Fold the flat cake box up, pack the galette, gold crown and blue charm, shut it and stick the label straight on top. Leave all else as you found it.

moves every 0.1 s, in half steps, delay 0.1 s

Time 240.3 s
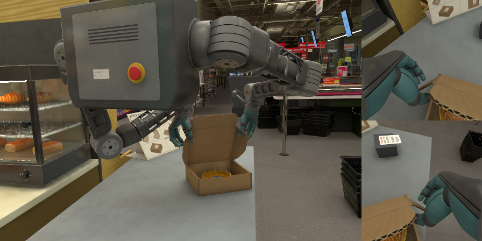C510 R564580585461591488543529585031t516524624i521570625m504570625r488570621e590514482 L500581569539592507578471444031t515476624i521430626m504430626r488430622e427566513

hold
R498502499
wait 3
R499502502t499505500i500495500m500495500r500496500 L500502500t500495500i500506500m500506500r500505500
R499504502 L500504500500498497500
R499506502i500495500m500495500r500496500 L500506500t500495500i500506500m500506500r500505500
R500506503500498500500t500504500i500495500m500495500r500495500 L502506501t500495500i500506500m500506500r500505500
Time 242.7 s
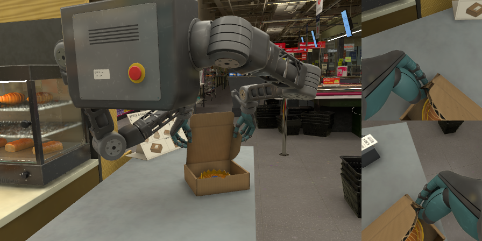C510 R558582585445583505571544554007t517536622i523557625m505559625r488556621e589517481 L501582572549583527587455480007t517465623i523444625m504443625r488446622e430567509

R485506484492536521500 L494506498501470478500e490504483
R486504485492538521500 L496504499501470478500
R485504486492538521500 L496504499503470480500t500473490i497515494m501510496e487504488
R485504486492536521500 L496502499504470478500e483506492
R487502488493534520500 L494502501504472478500
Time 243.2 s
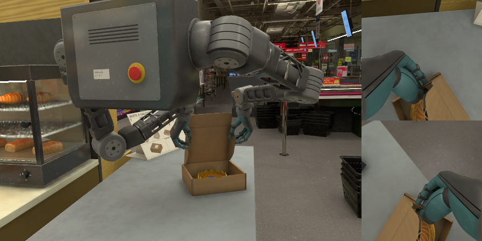C510 R553583583440577522580554527008t515535622i523557625m505559625r488557621e589519479 L501583572548577542584446504007t515466623i521444625m504442625r488445622e430567508

R494500491495522516500 L496500499503484482500
Ri497485494
R506498499
R504498501 L498498503t504474490i499515493m501511495r501508496
R506500499500500510500 L497500500504500491500
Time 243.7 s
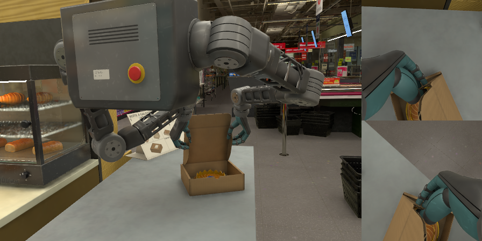C510 R551583582440575528580557518007t514536622i522556625m505559625r488557622e589520478 L501583572548575545582443510007t514466623i521444625m504442626r488445622e431567506

R508510489512498511500e517504468 L498510489516500495500
R512520474525496513500 L501520476530502497500
R513526465531496515500 L502526467536504499500
R513528465531496515500t504524491i498485493 L502526467536504499500e448512476
R513528470532494514500 L501526471536506499500e451510479
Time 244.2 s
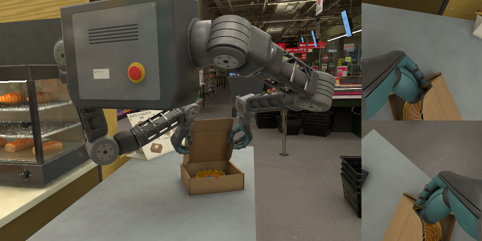C510 R552587577437567539578555530008t514535622i522556625m505559625r488557622e593523469 L501587567545568558584446498007t515466623i521445625m504442625r488445622e426568503

R511530471532492514500 L500530473536508499500e459508462
R513534470530490513500 L501532471534512501500e468506439
R514536471530488510500 L500534470533514502500e474504424
R513536475531486508500 L497534473532516504500e476502422
R512534477530484507500 L497532478529518504500e476498428
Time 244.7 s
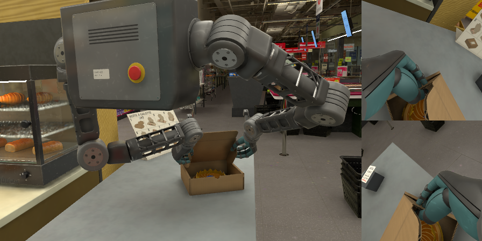C510 R554595571433552553574544550009t515534623i521556625m505559625r488557621e595530452 L502595561544553572587456479008t515466623i521444625m504442625r488446622e421570492

R509522484517486508500 L496520485520514500500e477498453
Lt503472490i499514494r501506497e477500481
L496500502
Rt502527490i499486494r501495498
Rt501521493i499489496m500493497r500496498
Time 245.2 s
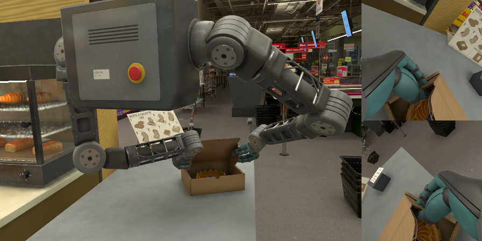C510 R555598569431547555572538558010t516533623i521556625m505559625r488556621e593535446 L502599558545548575588462471010t516468624i521445625m505442625r488446621e421569482

R501500498500494507500t500507498i500496499m500498499r500499499
R502500497t500499500i500501500m500501500r500501500
Rt500498500i500503500m500503500r500503500
R503498500499494504500t501498500i500506500m500506501r500505501
Rt501492500i500515500m500513501r500515500 Lt500473489i499515493
R504498501500496500500t500492500i500516500
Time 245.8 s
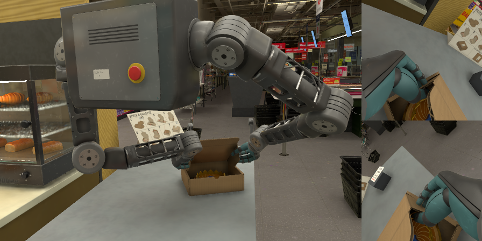C510 R555598568430546554571539559020t515525624i521559625m505562624r488559621e594534446 L502599559546547575588462471008t517466623i521444625m504442625r488446621e420569482

Rt500492500i500511501r500511500
Ri500504501 Lt500477491i499516493m500512494
hold
Rt501502500i500499500
Rt501503500
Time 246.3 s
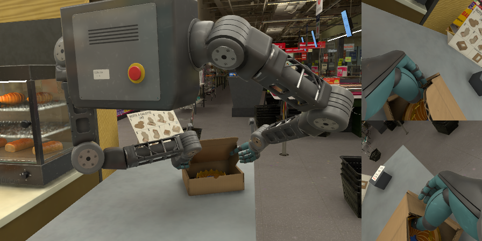C510 R555598568429546553570538560045t515513624i521573626m505573625r488573621e594533447 L502599559546547576587462470005t516463622i520443625m504442625r488446621e419569482

R503492492t501505500
R505480476t501506500 Lt500479492i500517493
R507470463t501506500 L502500497
R510466460t501506500
R510466460
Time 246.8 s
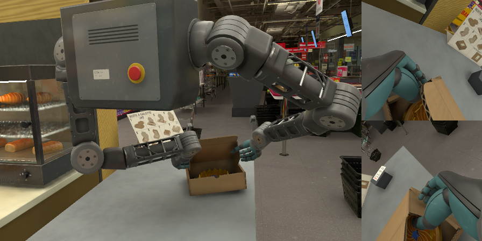C510 R556593561429547553570538560041t515517624i521573626m505573625r488573621e597529440 L502598558547546575587461469001t516462622i522447624m504445624r488447621e419570482

R510464460t501504500 Li498512494
R515466459501502498500t501503500
R531468461502504491500 Li498511495m501508496r501506497
R554470461502508484500t501502500e515460454
R579468464502512477500 Lt500479492i499509496
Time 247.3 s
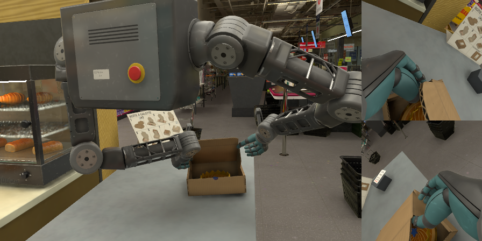C510 R563584551434550556574533558037t515521624i521573626m505573625r488573621e601521428 L502598558548546575586460469001t515462622i521448624m504446624r488447621e418569482

R569476471502510477500t500501500 Lt500478492i499511495m501509496
R534490488t499500500 Lr500505497
R507498498 Li500512495
Lt501478491
R500500500t500499500
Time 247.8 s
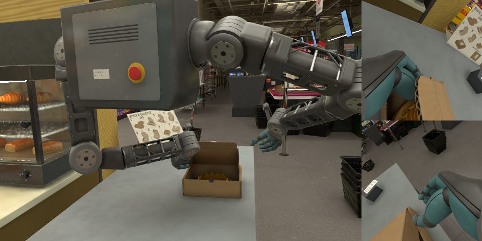C510 R573581547442556559580525555037t515521624i521573626m505573625r488574621e602517423 L502598558549545575586460468000t515462623i521448624m505446624r488447620e418569482

R499498504499494494500t500488500i500512500m499512500r500512500 Lt501478491i499513495m500510496
R499490512500484483500t500476500i500524500m500518501r500521501
R500482520501478476500t501472500i500528499m500527501r500530501
R499482522500476473500m500523500r500522500
R497484520500474473500t500487498i500509499m500516499r500513499 Lt501476490i497510495m500509495r501504498
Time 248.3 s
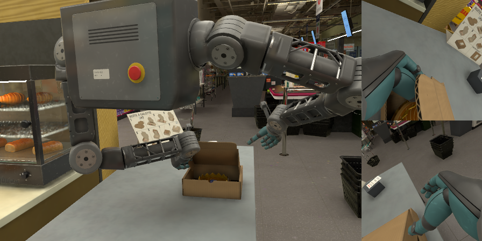C510 R572579550444565551574513566092t515493625i521601625m504599627r488602623e603515427 L502598558549545575586460468000t515462623i523450624m504447625r488447620e418569482

R497484518500474473500i500505499
R497482518500474473500
R497482518500476473500
R496484519500476473500
R496484519500474473500
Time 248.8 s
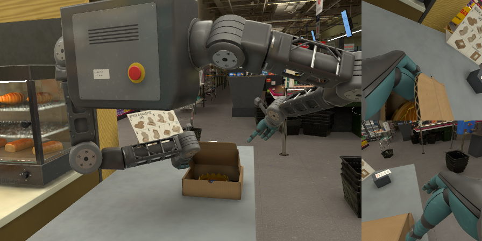C510 R572575554451578539560498580096t515488623i521606624m504606626r488606622e604512431 L502598558549545575586460468000t515462623i522449624m504447625r488447620e418569482

R497482520501474471500 Lt502476490i498511495
R498482519501474471500
R497484518500476473500
R494484518500476473500
R494484518500474473500
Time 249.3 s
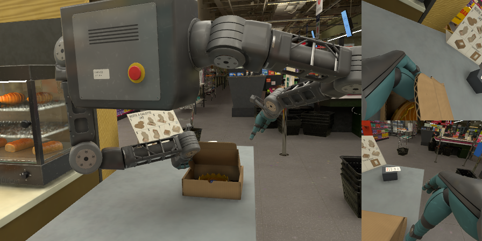C510 R572571559464589529537485592096t515488623i521606624m504606626r488606622e606508438 L502598558549545575586460468000t515462623i521449624m504447625r488447620e418569482

R496484519500474473500e503478530
R497484518500476473500
R497484518500476473500 Li499512494r500503499
R494484518500474473500
R494484518500474473500
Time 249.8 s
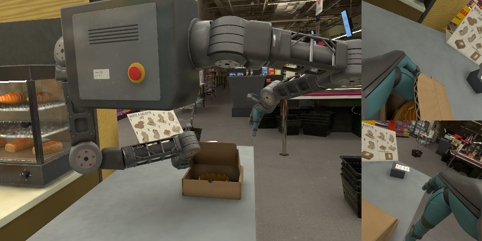C510 R571567564484596522507479597096t515488623i521606624m504606626r488606622e606503447 L502598558549545575586460468000t515462623i522449624m504447625r488447620e418569482

R490486517501476476500
R478488516499478477500
R455494517499480482500
R425498517499482492500
R405504517497484498500e485506554 Lt503476490i498511495
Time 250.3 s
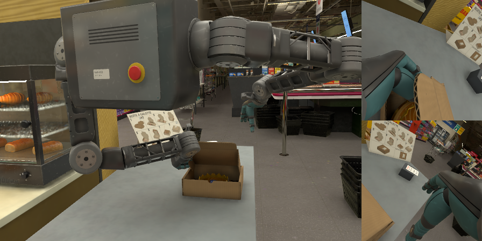C510 R562565569497598519484480597096t515488623i521606624m504606626r488606622e605502455 L502598558549545575586460468000t515462623i522449624m504447625r488447620e418569482

R398504516496486499500e480506560
R397506511497488498500e478512556
R397512498498490499500
R398518484
R400520473
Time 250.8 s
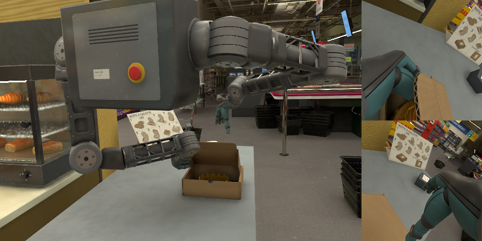C510 R535567570496599517474483595096t515488623i521606624m504606626r488606622e599506469 L502598558549545575586460468000t515462623i521449624m504447625r488447620e418569482

R423518476
R462510487
hold
hold
hold
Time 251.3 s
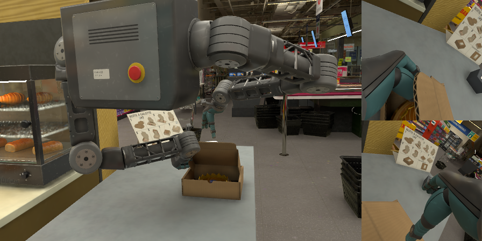C510 R525570567496598517475483595096t515488623i521606624m504606626r488606622e597511472 L502598558549545575586460468000t515462623i521449624m504447625r488447620e418569482

R501502488500512500500
R502502477500526500500
R503502470500534500500e499518492
R503502470500534500500
R504502471500532500500 Lt504476490i499512494m501510494
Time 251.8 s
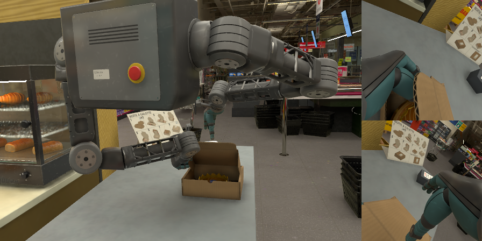C510 R525570562499598518493482598096t515488623i521606624m504606626r488606622e597514470 L502598558549545575586460468000t515462623i521449624m504447625r488447620e418570482

R503504472500530500500
R500506480500520500500
R498512483498510499500
R497516488
R497516488
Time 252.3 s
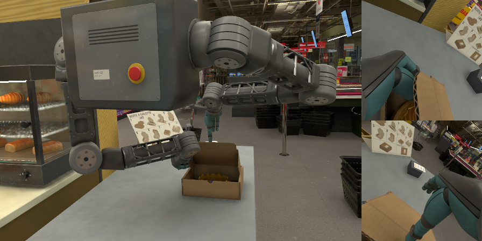C510 R526572556502598517512483598096t515488623i521606624m504606626r488606622e595518469 L502598558549545575586460468000t515462623i521449624m504447624r488447620e418570482

R498510493
hold
R500502500
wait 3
Rt500499500
L499496502
hold
Rt500498499
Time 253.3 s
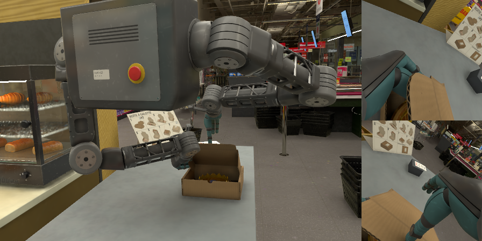C510 R525573555502599517511483598096t515488623i521606624m504606626r488606622e595519469 L502598558549545575586460468000t515462623i521449624m504447624r488447620e418570482

Rt499498499
hold
L500500500t502487495i499506497m501505497r500501500
Lt500500499i500500501m500501500r500501500
Lt500502500i500498500m500498500r500498500
Rt498497499 Lt500504500i500496500m499496500r500496500
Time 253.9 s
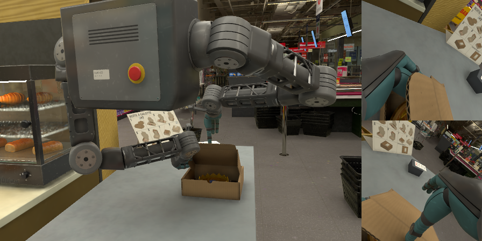C510 R525573555502599517512483598096t516488623i521606624m504606626r488606622e595520469 L502598558549545575586460468000t515462623i521448625m504446624r488446621e418570482

Lt500508500i500489500m500492500r500495500
Lt500509500m500490500r500494500
Rt501500500 Lt500505501i500492501m501493501r500492500
Lt500501501r500491501
Rt502501500 Li500498500r500493501
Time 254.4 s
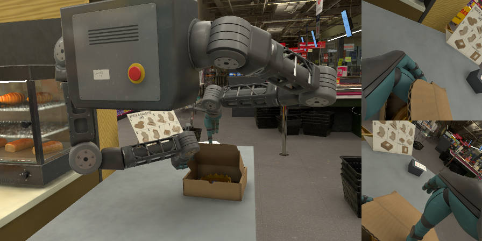C510 R525573555502599517511483598096t514486622i521606624m504606626r488606622e595520468 L502598558549545575586460468021t515472624i521437625m504436625r488436621e418570482

Lr500499501
Rt502501500 Lr500502500
Lr500503500
Rt500501501
hold
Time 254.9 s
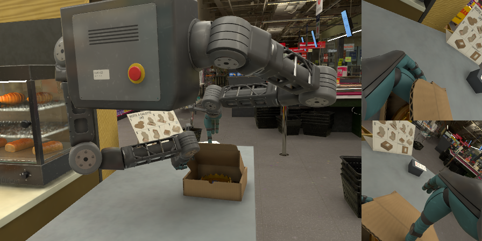C510 R525573555502599517511483598096t516487622i521606624m504606626r488606622e595520468 L502598558549545575586460468021t515471624i521435625m504435625r488434622e418570482

hold
L493486482
L487472468
L483468460
L479470462
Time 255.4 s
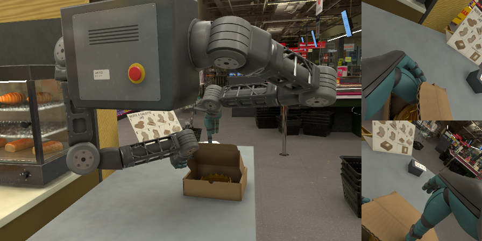C510 R525573555502599517511483598096t515488623i521606624m504606626r488606622e595520468 L500594554549545574586459468021t515471624i521435625m504435625r488435622e415569478

L468472469500506500500
L452478481500512500500
L428488499502522501500e397486508
L420496510502530504500e380476508
Rt500499500 L437504508506532512500e404472496
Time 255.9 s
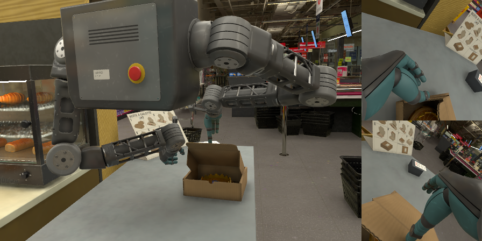C510 R526573555502599517511483598096t515488623i521606624m504606626r488606622e595519468 L490589549556545570582460460021t515471624i521435625m504435625r488435622e400567476

L467510498510528517500e436478500
L489516492511528518500
L492518491512528521500
L493518490513526522500
L496518489513526522500
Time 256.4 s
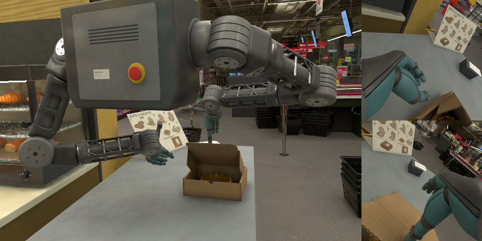C510 R525573555502599517511483598096t515488623i521606624m504606626r488606622e595519468 L480592548566550556572478434021t515471624i521435625m504435625r488435622e380561480

L496518489513528522500
L494518491513528522500
Rt500499500 L496518489512528521500
L496518489512528521500
L493516490513528522500
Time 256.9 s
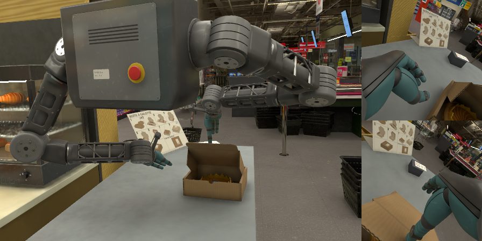C510 R525573555502599517511483598096t515488623i521606624m504606626r488606622e595519468 L479598544569557545555500416021t515471624i521435625m504435625r488435622e371557486

L494516488513528522500e473484533
Rt501499500 L496518489512526521500e478486533
L497518490512526521500
L496516489512528521500
L496516489513528522500
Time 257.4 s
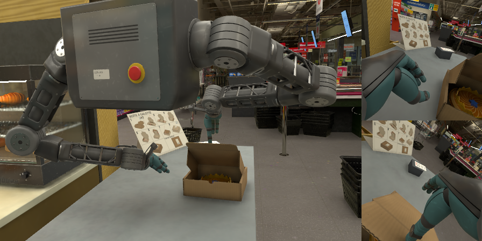C510 R525573555502599517511483598096t515488623i521606624m504606626r488606622e595519468 L478603541566566536530520407021t515471624i521435625m504435625r488435622e365553494

L496518489513528522500
L496518489512528521500
L496518489511526523500
L496516489512526524500
L498516489513528522500
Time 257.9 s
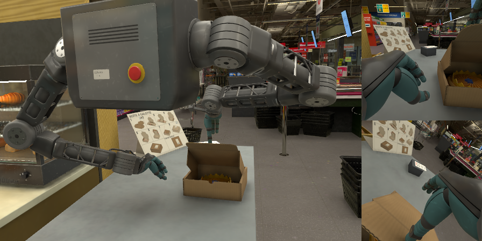C510 R525573555502599517511483598096t515487623i521606624m504606626r488606622e595519468 L476608538560575528500535406021t515471624i521435625m504435625r488435622e362550500

L497518488512528521500
L497518488512528521500
L497518488512528521500
L496518489512528521500
L496518489513526522500e495488526
